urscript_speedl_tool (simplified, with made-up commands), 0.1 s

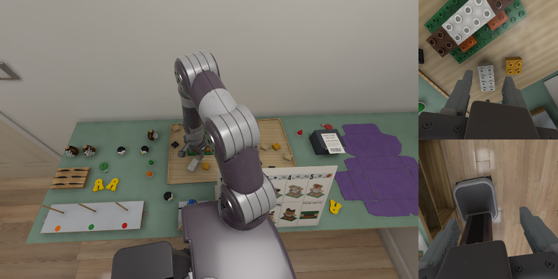R 389 629 -177, 0 100 0, 16 0 -99, 94. L -58 773 427, 0 100 1, 72 1 -69, 48. Base. Head 81 57. Camera 868, 0 84 55, 100 0 0

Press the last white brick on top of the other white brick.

right: speedl(in_tool([0.000, 0.000, 0.000, 0.00, 0.00, 0.00]), a=5)
right: rq_move(0)
left: speedl(in_tool([-0.083, -0.010, 0.109, 0.03, -0.01, -0.74]), a=5)
left: rq_move(126)
set_base([0.000, 0.000, 0.00])
set_head([0.00, 0.00])
